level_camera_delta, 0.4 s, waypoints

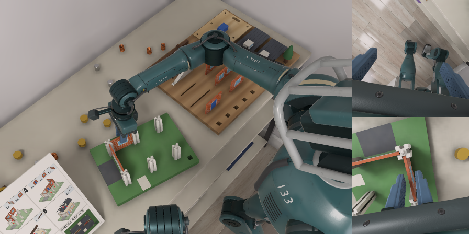R -174 1018 576, -15 99 -9, -50 0 87, 18. L -20 853 188, 0 100 0, 18 0 98, 110. Base. Camera 1114, 0 84 54, 100 0 0

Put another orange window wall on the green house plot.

R555456536500495500503 L500500500 B500500500
